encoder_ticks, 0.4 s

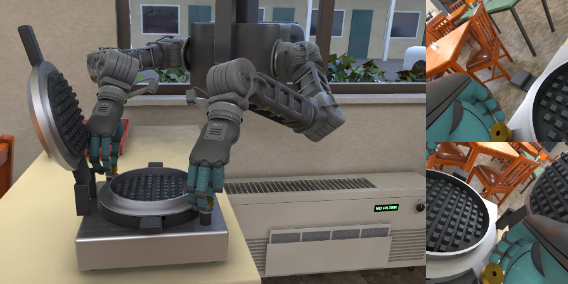R joints 85 12 -81 65 59 -66 40, 697 14 967, 0 -1 -100, 96 28 0, 29, tips 13 24 124, 24 68 125, 7 68 125, -10 43 56. L joints 63 26 -38 68 31 -81 29, 740 272 968, 0 0 -100, -99 -17 0, 29, tips 16 -25 124, 24 -69 125, 7 -69 125, -10 -42 61. Torso joints 282. Base. Camera 1284 560 1261, -85 -43 -29, -46 89 2
3016,2187,1130,2793,2719,1293,2503,29,13,24,124,24,68,125,7,68,125,-10,43,56,2770,2340,1620,2821,2398,1125,2382,29,16,-25,124,24,-69,125,7,-69,125,-10,-42,61,282,0,0,2048

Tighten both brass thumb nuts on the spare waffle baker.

2999,2181,1189,2667,3023,1359,1879,30,14,24,124,24,69,125,7,69,125,-10,41,64,2824,2237,1584,2711,2187,956,2768,29,15,-25,124,23,-69,125,7,-69,125,-10,-40,66,282,0,0,2048
